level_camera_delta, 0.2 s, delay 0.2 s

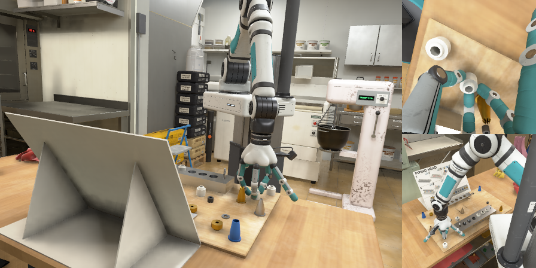R 185 325 806, 0 100 0, -81 0 -58, 25, tips 0 -21 147, 111 -36 130, 12 16 148, -12 16 148, -113 -37 129. Base. Camera 361, 1 19 98, 100 -6 0

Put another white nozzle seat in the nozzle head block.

R499495501500500500483t500513494i492503507m495493495r507491494l508502507 B500500500
